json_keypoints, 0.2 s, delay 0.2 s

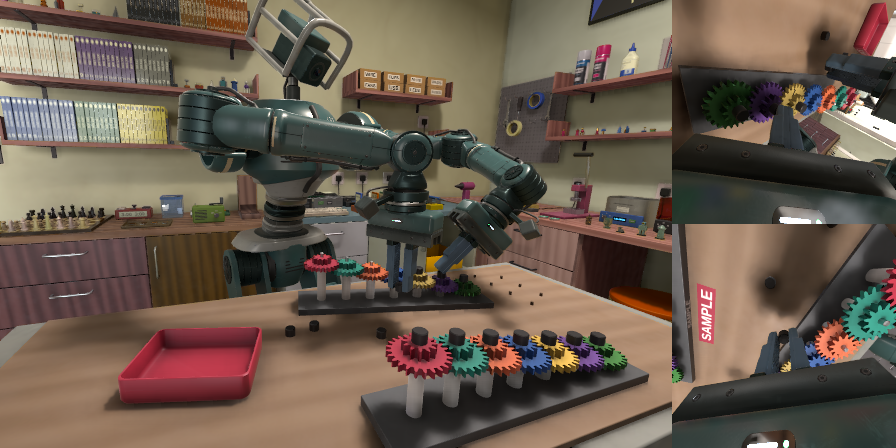R 524 -80 77, 0 1 -100, -96 -26 0, 15. L 518 42 81, -33 -60 -73, -38 -62 68, 0. Base. Camera 864 -470 278, -78 59 -20, 60 80 2
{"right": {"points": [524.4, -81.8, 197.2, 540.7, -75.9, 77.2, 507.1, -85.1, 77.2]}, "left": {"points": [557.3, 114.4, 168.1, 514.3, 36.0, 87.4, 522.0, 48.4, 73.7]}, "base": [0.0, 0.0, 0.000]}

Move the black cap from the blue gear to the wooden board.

{"right": {"points": [554.5, -105.6, 155.6, 563.9, -101.8, 35.6, 544.6, -107.1, 35.6]}, "left": {"points": [557.1, 113.1, 152.5, 514.4, 36.6, 69.9, 522.1, 49.4, 56.5]}, "base": [0.1, -0.1, 0.000]}
